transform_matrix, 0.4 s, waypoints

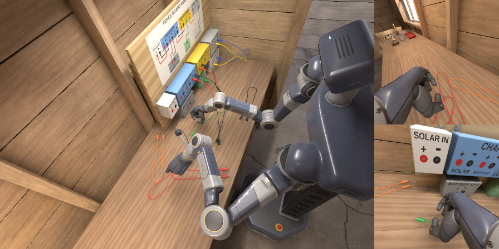R 599 -48 91, 13 42 -90, 92 -39 -5, 10, tips 18 29 106, 18 65 108, 6 44 74, -10 41 65, -22 39 59. L 554 280 179, 42 -13 -90, -29 -96 0, 11, tips 17 -29 107, 17 -65 108, 6 -43 74, -10 -41 66, -22 -39 59. Base. Camera 199 532 1047, 37 -46 -81, -88 -44 -16
right matrix: 0.376 0.917 0.131 0.599 0.815 -0.395 0.423 -0.048 0.440 -0.052 -0.896 0.091; gripper: 0.010; thumb: 0.018 0.029 0.106; index: 0.018 0.065 0.108; middle: 0.006 0.044 0.074; ring: -0.010 0.041 0.065; little: -0.022 0.039 0.059
left matrix: 0.860 -0.290 0.421 0.554 -0.260 -0.957 -0.129 0.280 0.440 0.002 -0.898 0.179; gripper: 0.011; thumb: 0.017 -0.029 0.107; index: 0.017 -0.065 0.108; middle: 0.006 -0.043 0.074; ring: -0.010 -0.041 0.066; little: -0.022 -0.039 0.059
base: 0.000 0.000 0.000

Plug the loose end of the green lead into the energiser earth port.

right matrix: 0.266 0.956 0.128 0.606 0.858 -0.295 0.421 -0.036 0.440 -0.002 -0.898 0.040; thumb: 0.018 0.029 0.107; index: 0.017 0.066 0.108; little: -0.021 0.040 0.059
left matrix: 0.859 -0.290 0.421 0.555 -0.259 -0.957 -0.129 0.280 0.440 0.002 -0.898 0.179; gripper: 0.010; index: 0.017 -0.066 0.108; middle: 0.006 -0.043 0.073; little: -0.021 -0.040 0.058
